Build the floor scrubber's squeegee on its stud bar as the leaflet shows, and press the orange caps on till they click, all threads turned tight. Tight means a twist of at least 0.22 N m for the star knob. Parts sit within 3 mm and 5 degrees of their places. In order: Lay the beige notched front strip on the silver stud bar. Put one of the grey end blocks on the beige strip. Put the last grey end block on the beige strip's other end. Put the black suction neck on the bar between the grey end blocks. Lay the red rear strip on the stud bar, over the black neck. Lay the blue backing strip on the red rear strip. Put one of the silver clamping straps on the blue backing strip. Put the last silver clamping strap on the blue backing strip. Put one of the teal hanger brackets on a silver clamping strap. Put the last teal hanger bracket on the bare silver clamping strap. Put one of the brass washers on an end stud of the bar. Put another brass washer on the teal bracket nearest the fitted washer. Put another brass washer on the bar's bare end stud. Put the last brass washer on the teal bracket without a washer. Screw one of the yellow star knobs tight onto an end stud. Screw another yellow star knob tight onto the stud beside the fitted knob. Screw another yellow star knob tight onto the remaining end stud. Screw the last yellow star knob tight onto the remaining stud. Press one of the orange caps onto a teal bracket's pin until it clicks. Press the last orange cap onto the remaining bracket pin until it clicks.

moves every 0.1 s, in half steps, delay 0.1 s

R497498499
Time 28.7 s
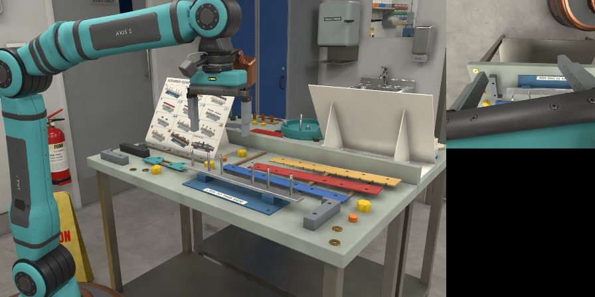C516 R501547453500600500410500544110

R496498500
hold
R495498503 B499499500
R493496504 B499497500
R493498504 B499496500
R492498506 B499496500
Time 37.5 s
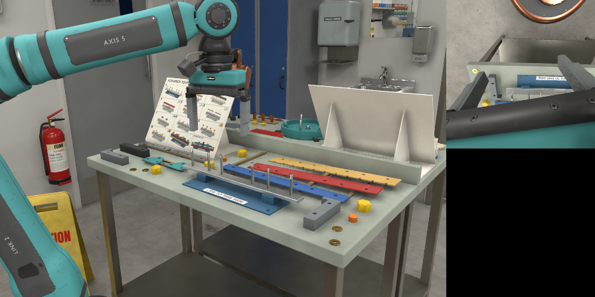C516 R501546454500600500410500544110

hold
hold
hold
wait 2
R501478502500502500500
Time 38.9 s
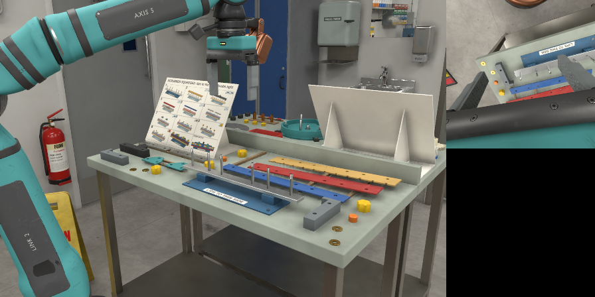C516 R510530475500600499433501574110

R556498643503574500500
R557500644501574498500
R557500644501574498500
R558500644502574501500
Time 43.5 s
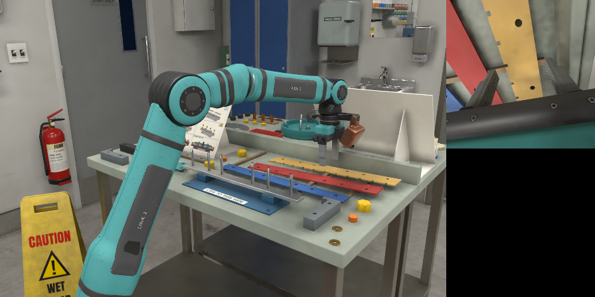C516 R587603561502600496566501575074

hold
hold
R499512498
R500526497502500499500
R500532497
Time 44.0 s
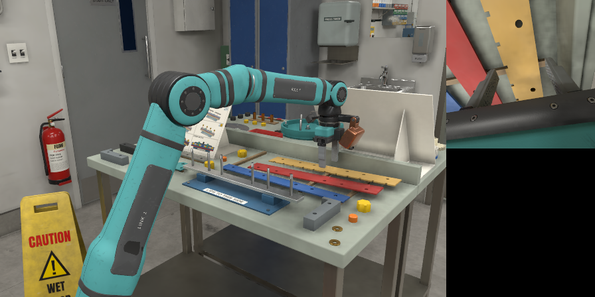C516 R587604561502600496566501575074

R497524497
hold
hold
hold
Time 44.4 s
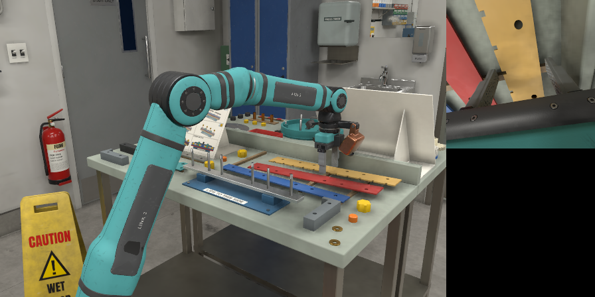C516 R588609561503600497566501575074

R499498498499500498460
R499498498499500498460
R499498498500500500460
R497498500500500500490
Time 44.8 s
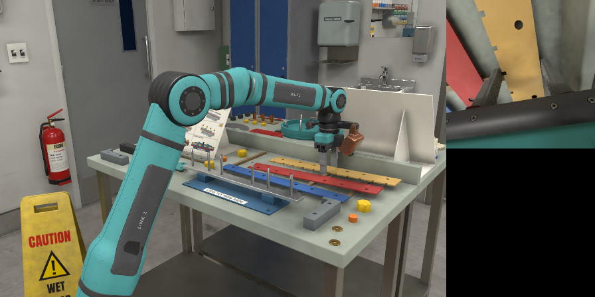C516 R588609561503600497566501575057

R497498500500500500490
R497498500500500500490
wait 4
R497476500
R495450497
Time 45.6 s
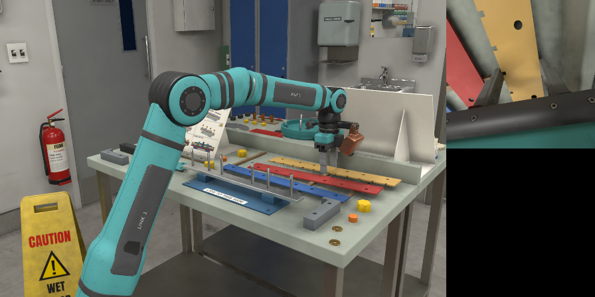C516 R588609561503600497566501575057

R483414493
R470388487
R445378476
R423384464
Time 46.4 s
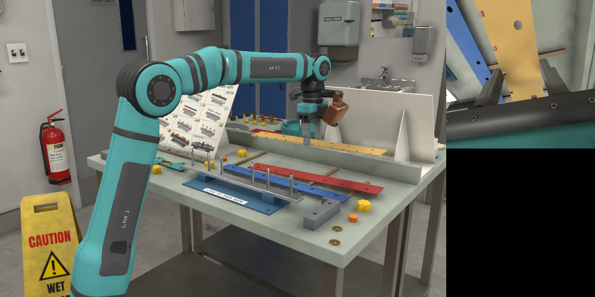C516 R569582552503600497566500575057

R360490434
R358494433503500503500
R358496433
R358496433
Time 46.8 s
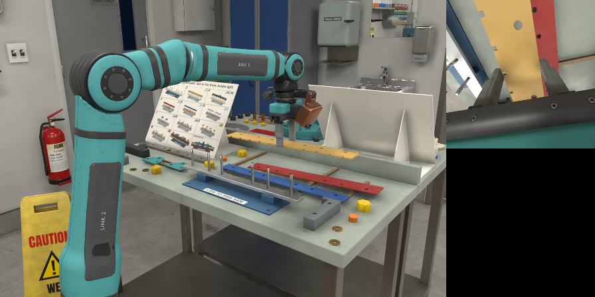C516 R546580542502600499566500575057

R358498433
R361500433501500502500
R369504436
R383508443
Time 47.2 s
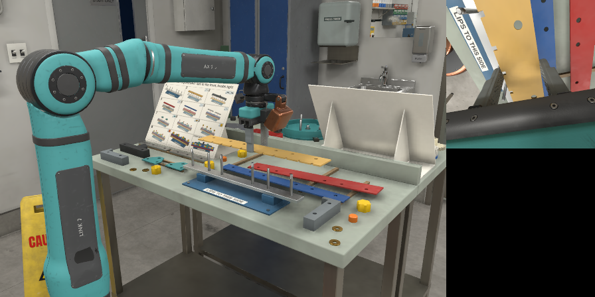C516 R527581532502600499566500575057

R411514456500500503500
R440518471
R468514485
hold
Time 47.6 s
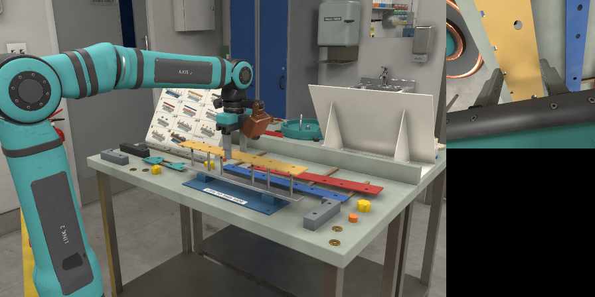C516 R510583524501600500566500575057

hold
hold
R499502498
R500510500
R500518500
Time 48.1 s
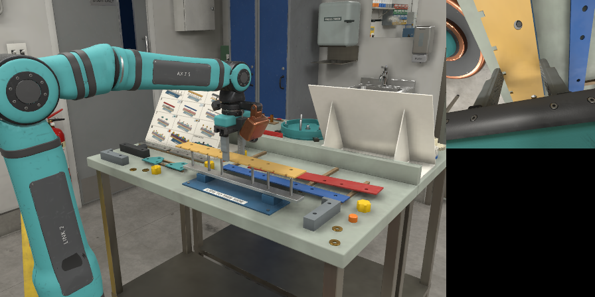C516 R509584524500600499566500575057

R500524500500498500500
R499536498
R497550497
R499560498
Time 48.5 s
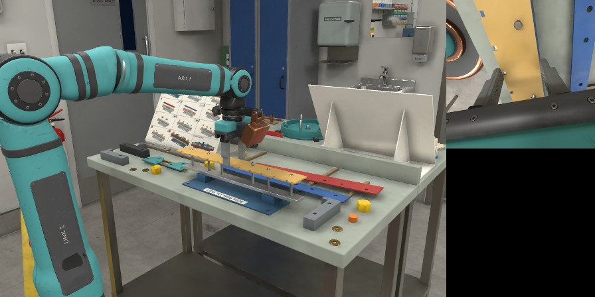C516 R509588524500600499565500576057

R499564498
R499554498502500499500
R497542497
R499522498
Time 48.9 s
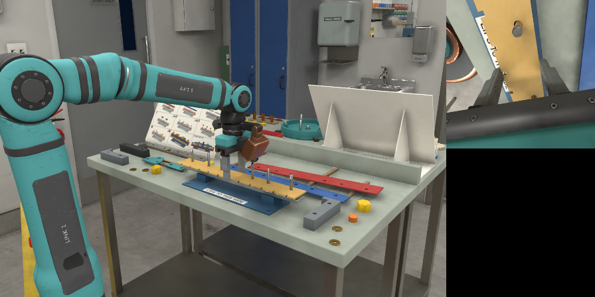C516 R509599524500600499565500576057

R499510498
hold
hold
R499500498500500500510
hold
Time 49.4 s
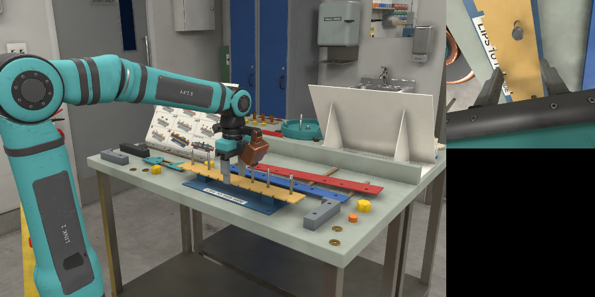C516 R509602524500600500565500576057

hold
hold
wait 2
R497474500
R493448504
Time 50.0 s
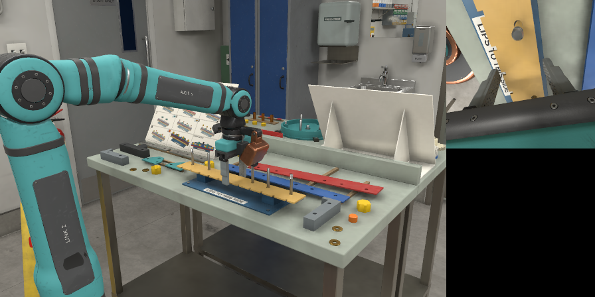C516 R509602524500600500565500576067

R479412513
R460392524500500500479
R433390545
R408404561
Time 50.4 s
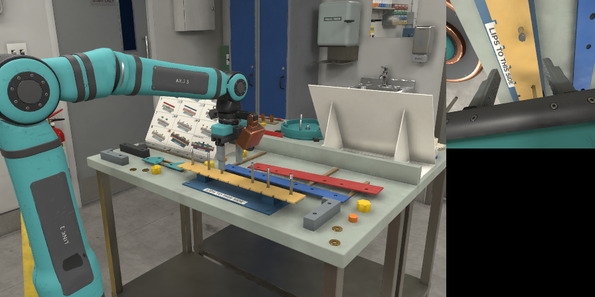C516 R505588526501600500565500576057

R387434577501498502500
R375460585
R367480588501498502500
R364492590
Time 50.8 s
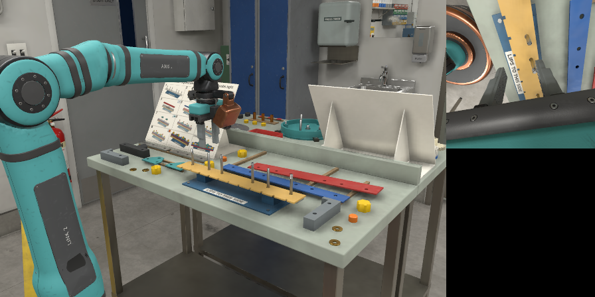C516 R490578537501600500565499576046

R362496591
R364498590500498503500
R364500590
R364500590
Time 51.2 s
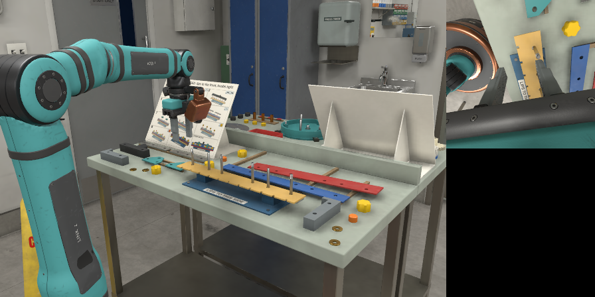C516 R469577552501600500565499576046

R363500592501498502500
R363500592
R364500590501498502500
R365502591
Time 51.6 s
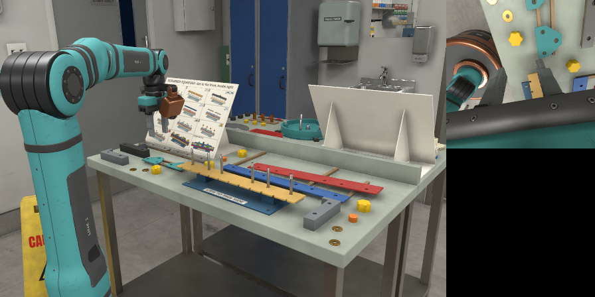C516 R444577568501600500564500577046

R365502591501498502500
R365502591
R365506591
R366516589501498502500
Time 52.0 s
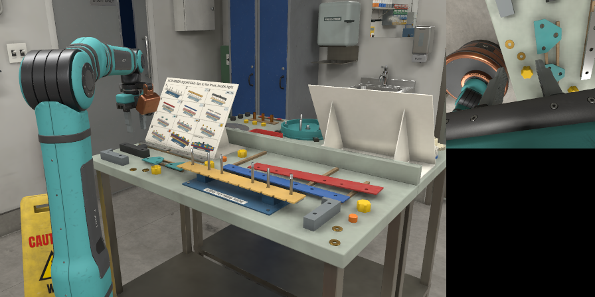C516 R422577583501600500563499577046

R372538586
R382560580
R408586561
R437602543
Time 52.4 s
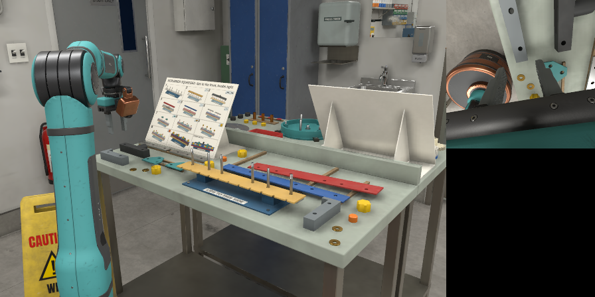C516 R402583597501600500563499578046

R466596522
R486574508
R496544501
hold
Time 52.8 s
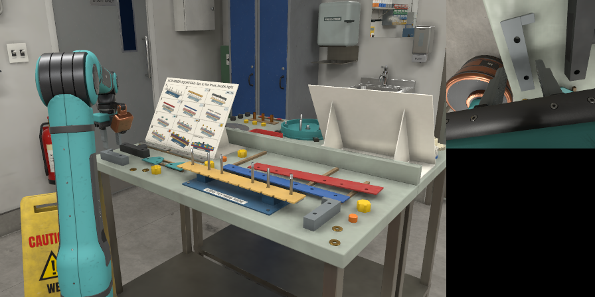C516 R396598602501600500563500578046

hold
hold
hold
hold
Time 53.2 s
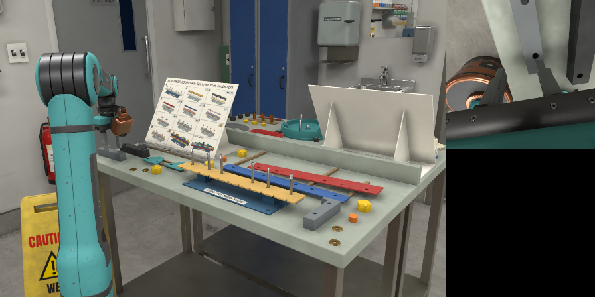C516 R396600602501600500563500578046

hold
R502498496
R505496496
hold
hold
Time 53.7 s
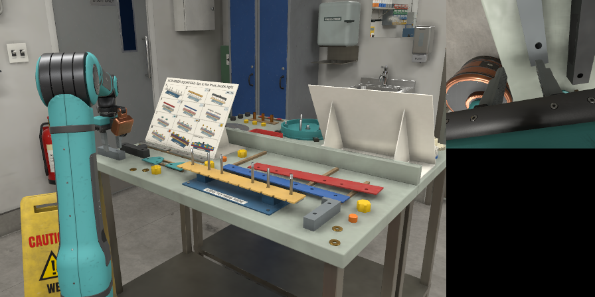C516 R396600602501600500563500578046

hold
R500498497
hold
R500498500
R493498513500498500500
R483498534
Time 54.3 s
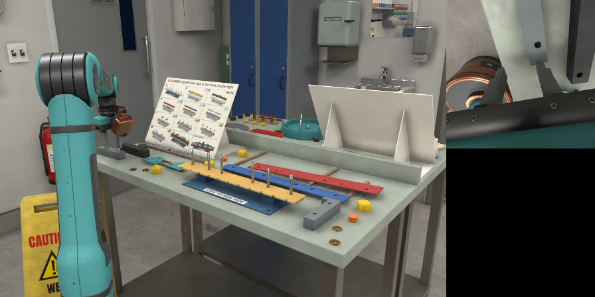C516 R396600602501600500563500578046

R471498557
R464498574501498502500
R466502570
R474504554
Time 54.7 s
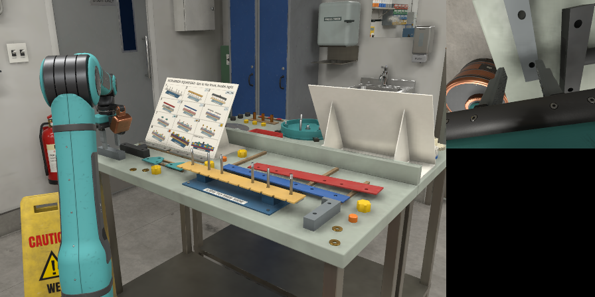C516 R391600611500600500562500579046

R485502529
hold
hold
hold
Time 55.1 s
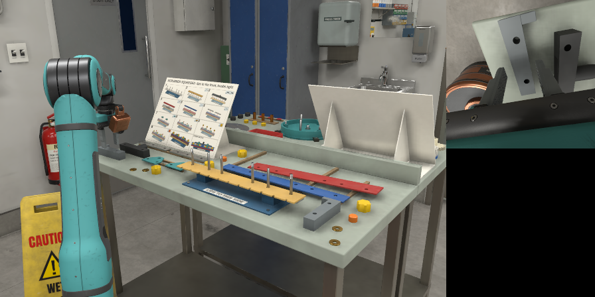C516 R389601617500600500561500579046

R500514497
R499530498
R499544498
R500548500
R502538499
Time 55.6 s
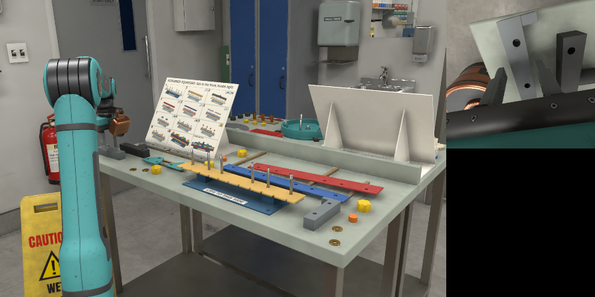C516 R389604617500600500561500579046

R503526498
R502512496
hold
hold
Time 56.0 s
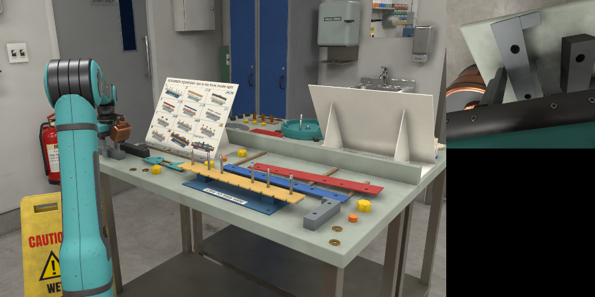C516 R389610617500600500561500579046

R499498498500500500460
R499498498500500500460
R500498497500500500460
R502496499500500500471
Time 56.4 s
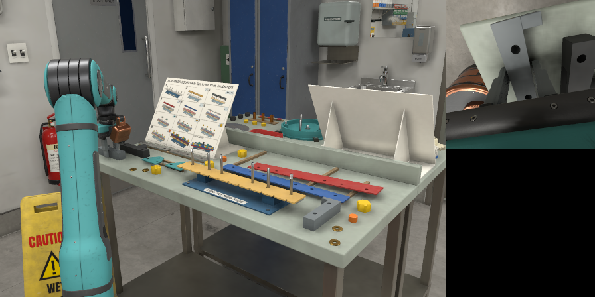C516 R389611617500600500561500579036

hold
hold
hold
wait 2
R502474496500498500500
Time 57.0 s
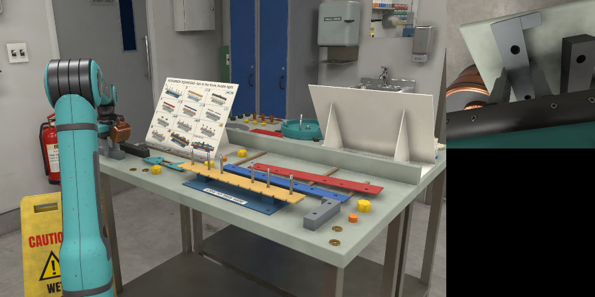C516 R389611617500600500561500579030

R504448495
R510410490500494500500
R518382484500490500500
R535368471500480500500
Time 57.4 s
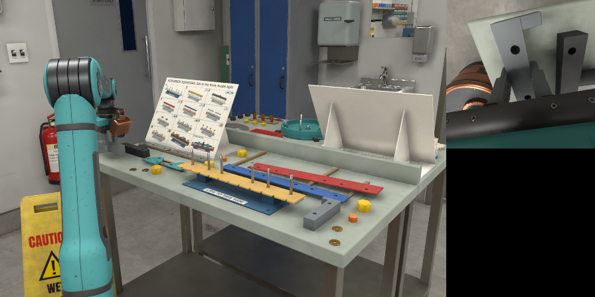C516 R389605617500600500560500580030

R556368454500468500500
R580392437500454500500
R599418421500442500500
R614452412500434500500
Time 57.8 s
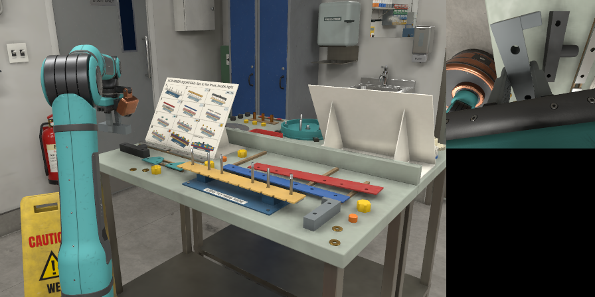C516 R397584611500600500547500588030

R622474404500430500500
R627490403499428498500
R626496402500426498500
R626498402500426498500
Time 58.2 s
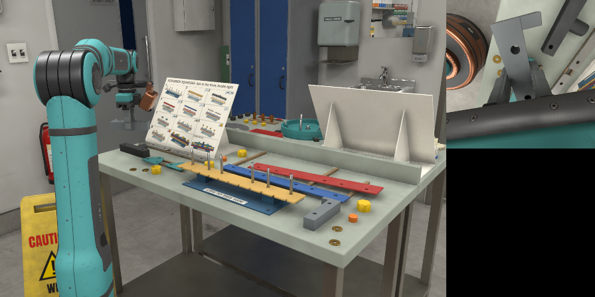C516 R418578594499600500505500600030

R626498400500426498500
R627498401500426498500
R628498401500426498500
R627498401501426498500
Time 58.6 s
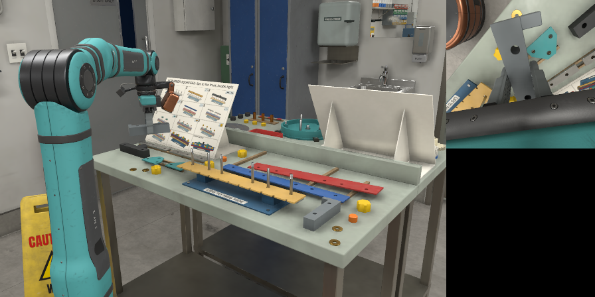C516 R439578579499600500464500593030

R626498401500428500500
R627498403498428499500
R627498402500426497500
R627498401500426497500
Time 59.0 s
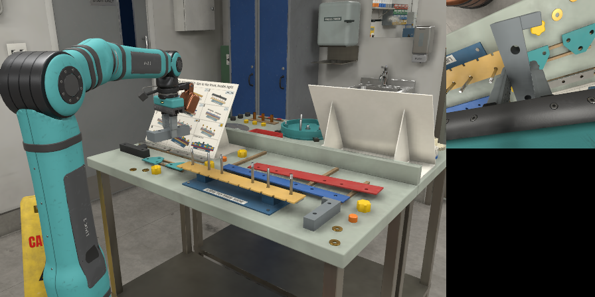C516 R459578563499600500429499571030

R626498401500426497500
R626498402499426498500
R626498402499426498500
R627498402499426498500
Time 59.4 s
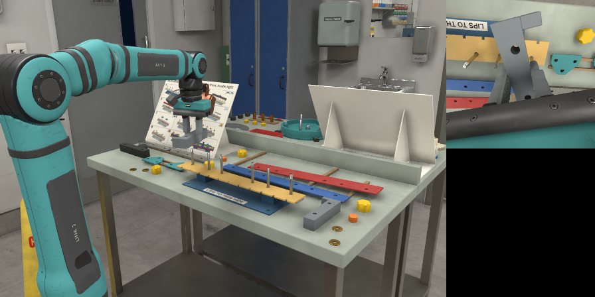C516 R477578549500600500408499540030

R627498403499426498500
R627498402500428498500
R627498403500428498500
R627498401498426498500
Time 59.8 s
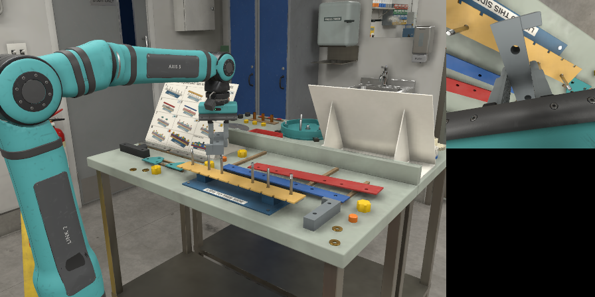C516 R500578532499600501400499494030

R627498401498426498500
R626500400498426498500
R625502402498428499500
R618506409498432499500
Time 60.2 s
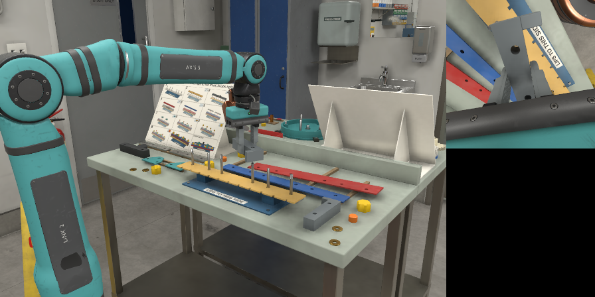C516 R521578516500600501411500454030

R608510417498438499500
R583516437500452497500
R555520458498468499500
R528516477
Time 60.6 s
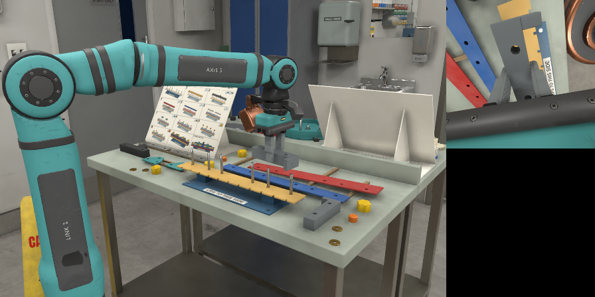C516 R536580504499600501429500429030

R510508491499492499500
hold
R499498498
hold
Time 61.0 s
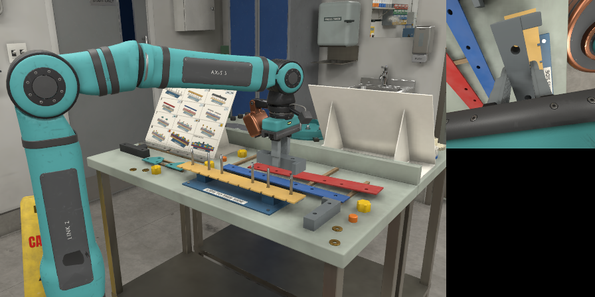C516 R540582502500600500435500424030

hold
hold
hold
R496498501
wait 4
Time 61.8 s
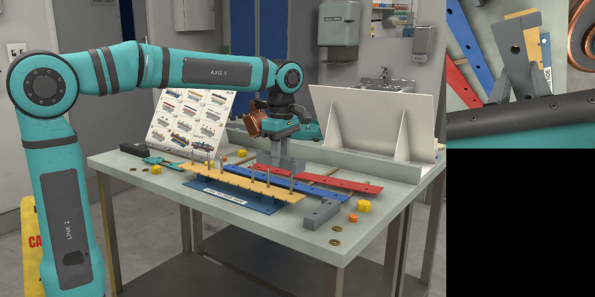C516 R540582502500600500435500424030

R496506498500502500500
R496516498
R496524498
R497526500
R497532500
